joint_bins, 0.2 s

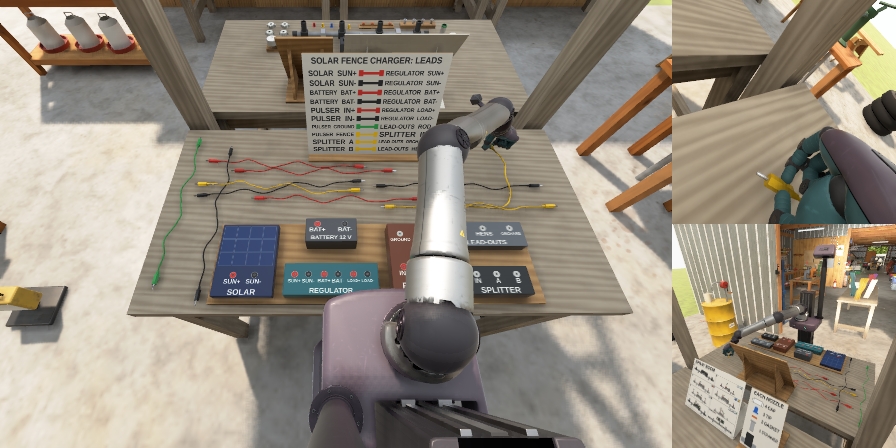R joints 10 86 -56 40 40 38 32, 706 -392 898, 0 0 -100, 43 -90 0, 0, tips 17 35 106, 19 58 109, 7 44 65, -10 41 57, -22 41 52. Torso joints 776. Base. Head 0 62. Camera 8 152 1643, 47 0 -88, 0 -100 0

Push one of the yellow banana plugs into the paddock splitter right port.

128 128 128 128 128 128 128 0 128 128 128 128 128 128 128 129 126 128 128 128 128 129 127 128 128 128 128 128 128
